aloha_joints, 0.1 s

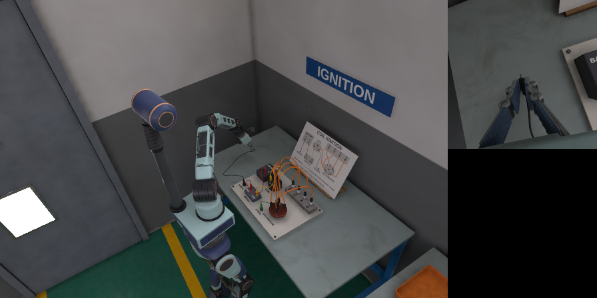R joints -51 60 -21 78 -2 30 -124, 607 345 103, 40 -8 -91, -20 -98 0, 12. Torso joints 444. Base. Camera -394 -944 1518, 39 66 -65, 78 -60 -14
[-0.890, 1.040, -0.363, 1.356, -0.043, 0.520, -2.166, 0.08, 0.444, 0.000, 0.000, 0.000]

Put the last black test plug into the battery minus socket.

[-0.694, 0.965, -0.233, 1.261, 0.077, 0.814, -2.310, 0.00, 0.445, 0.000, 0.000, 0.000]
